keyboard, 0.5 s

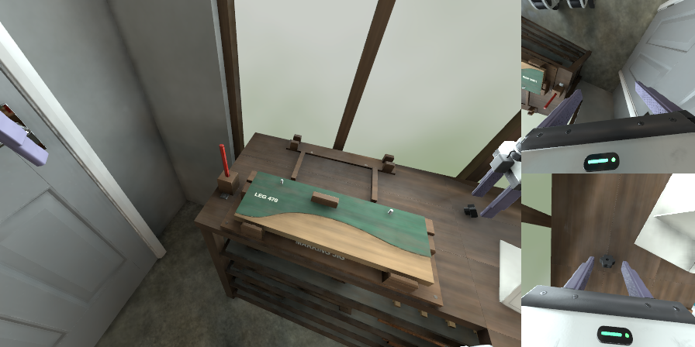R 625 488 360, 10 99 -3, -34 0 -94, 66. L -401 212 224, -2 98 20, -97 3 -26, 128. Base. Head -9 46. Camera 549, 0 72 70, 100 0 0

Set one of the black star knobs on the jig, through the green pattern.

R> d3 f37 s1
